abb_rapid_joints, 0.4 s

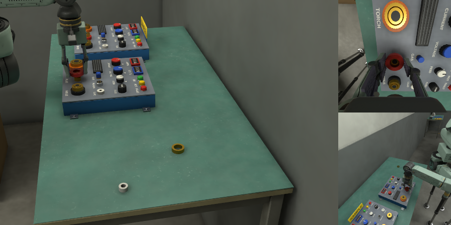R joints -104 100 76 134 73 93 76, 495 194 90, 0 0 -100, 95 -30 0, 42. Torso joints 618. Base. Camera 148 -992 664, 43 74 -52, 87 -50 1
MoveAbsJ [-104.5,99.5,75.8,134.1,73.4,93.3,76.3], vmax, fine, tool0;
g_MoveTo 41.8;
Set_torso [617.8];
Set_base [0.0,0.0,0.0];

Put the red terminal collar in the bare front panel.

MoveAbsJ [-104.5,98.5,77.9,134.8,75.6,92.3,76.1], vmax, fine, tool0;
g_MoveTo 36.0;
Set_base [-0.2,-0.1,0.0];
